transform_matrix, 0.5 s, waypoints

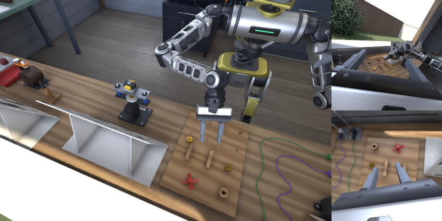R 581 -123 149, 56 14 -82, 23 -97 -1, 48. L 404 177 364, 66 -75 -7, -74 -66 10, 110. Base. Camera 952 -175 716, -61 -19 -77, -30 95 0
right matrix: 0.793 0.233 0.562 0.581 0.187 -0.972 0.139 -0.123 0.579 -0.005 -0.815 0.149; gripper: 0.048
left matrix: 0.119 -0.743 0.658 0.404 0.011 -0.662 -0.749 0.177 0.993 0.097 -0.070 0.364; gripper: 0.110
base: 0.000 0.000 0.000

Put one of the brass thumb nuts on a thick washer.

right matrix: 0.757 0.327 0.565 0.609 0.262 -0.945 0.197 -0.025 0.598 -0.001 -0.801 0.062
left matrix: 0.119 -0.744 0.658 0.404 0.012 -0.661 -0.750 0.177 0.993 0.097 -0.070 0.364
